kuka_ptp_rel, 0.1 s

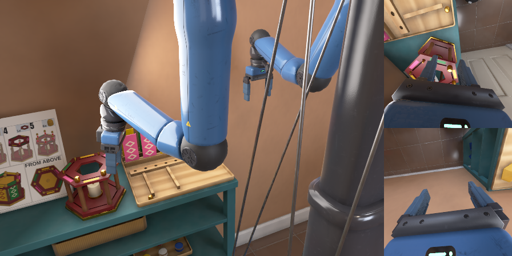R joints 6 20 87 0 -107 -6, 553 -263 1004, 0 0 -100, 0 100 0, 94. L joints 22 -5 111 -7 -99 41, 393 369 963, 7 15 -99, -90 44 0, 50. Torso joints 832. Base. Camera -410 458 1450, 82 -36 -44, -42 -91 -5

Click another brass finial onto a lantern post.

L: PTP_REL {A1 -0.66, A2 -0.86, A3 0.20, A4 0.41, A5 1.06, A6 -3.20}
